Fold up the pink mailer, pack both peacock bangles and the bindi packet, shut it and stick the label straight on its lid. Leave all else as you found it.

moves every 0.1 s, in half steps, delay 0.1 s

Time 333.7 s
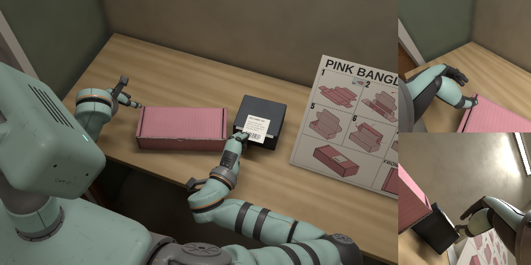C556 R519717387549556567518419556008t513525605i513553605m505537562e556693307 L445712418560573531569473432040t513487605i518434605m504434605e396727354

hold
hold
hold
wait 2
R499494497
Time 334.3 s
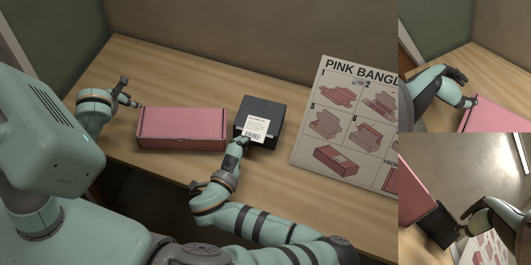C556 R519719387549556567518418555008t513525605i513553605m505537562e555695306 L445712418560573531569473432040t513487605i518434605m504434605e396728354

hold
hold
hold
R506500513500502500500
R514502526
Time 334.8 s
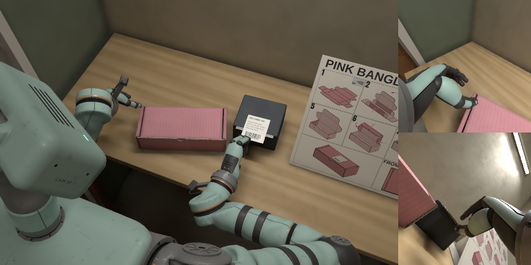C556 R519719387549556567518418555008t513525605i513553605m505537562e555695306 L445712418560573532569473432040t513487605i518434605m504434605e396728354

R520502530500502500500
R518502527500504500500
R509500516
R501496503
